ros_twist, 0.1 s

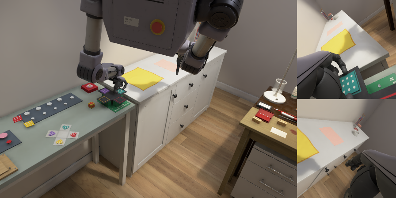R 623 -14 195, 0 0 -100, 100 0 0, 96, tips 15 -12 123, 26 105 124, 5 106 125, -16 106 122, -40 102 103. L 400 304 48, 1 0 -100, -99 16 -1, 28, tips 15 -17 108, 24 -76 110, 5 -44 71, -11 -40 63, -27 -38 57. Base. Camera -777 -267 872, 80 25 -55, 36 -93 10

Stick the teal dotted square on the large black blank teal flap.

right_twist: {linear: {x: 0.000, y: 0.000, z: 0.000}, angular: {x: 0.00, y: 0.00, z: 0.00}}
right_gripper: {position: 0.096}
right_thumb: {thumb_x: 0.000, thumb_y: 0.000, thumb_z: 0.000}
right_index: {index_x: 0.000, index_y: 0.000, index_z: 0.000}
right_middle: {middle_x: 0.000, middle_y: 0.000, middle_z: 0.000}
right_ring: {ring_x: 0.000, ring_y: 0.000, ring_z: 0.000}
right_little: {little_x: 0.000, little_y: 0.000, little_z: 0.000}
left_twist: {linear: {x: 0.001, y: 0.000, z: 0.005}, angular: {x: 0.00, y: 0.00, z: 0.00}}
left_gripper: {position: 0.028}
left_thumb: {thumb_x: 0.000, thumb_y: 0.000, thumb_z: 0.000}
left_index: {index_x: 0.000, index_y: 0.000, index_z: 0.000}
left_middle: {middle_x: 0.000, middle_y: 0.000, middle_z: 0.000}
left_ring: {ring_x: 0.000, ring_y: 0.000, ring_z: 0.000}
left_little: {little_x: 0.000, little_y: 0.000, little_z: 0.000}
cmd_vel: {linear: {x: 0.000, y: 0.000}, angular: {z: 0.00}}
